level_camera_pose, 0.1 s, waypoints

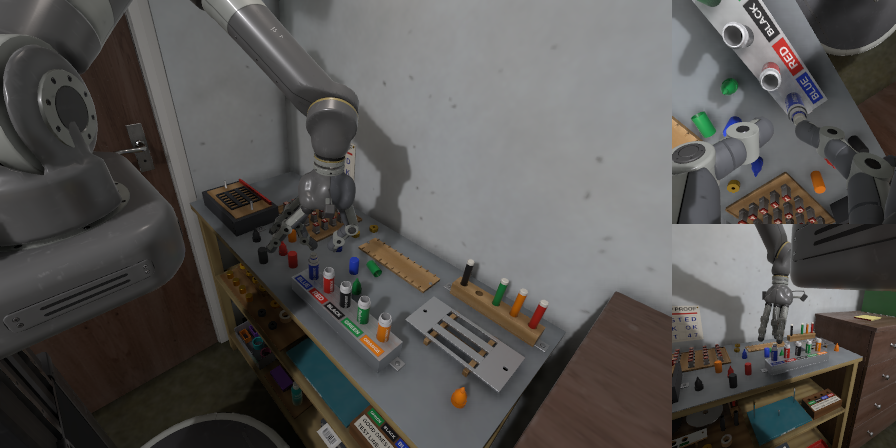R -21 436 582, -7 100 1, -100 -7 -1, 20, tips 0 -22 175, 30 109 169, 0 21 177, -30 112 167. Base. Camera 584, 1 55 83, 100 -2 0
R495609395493600501400493499020t500500500i500500500m500500500r500500500 B500500500

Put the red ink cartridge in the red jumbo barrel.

R511606391493600500400493499024t500498501i500514489m500502501r500512490
